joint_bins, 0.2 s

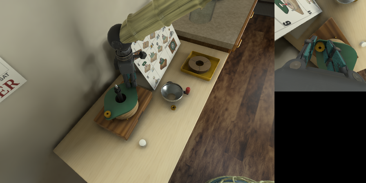R joints 135 6 20 82 -22 -57 165, 857 -119 140, 0 -1 -100, -62 79 0, 33. Torso joints 576. Camera 526 183 675, 41 -41 -82, -80 -58 -12

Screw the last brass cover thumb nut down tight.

125 136 139 128 112 124 79 75 128
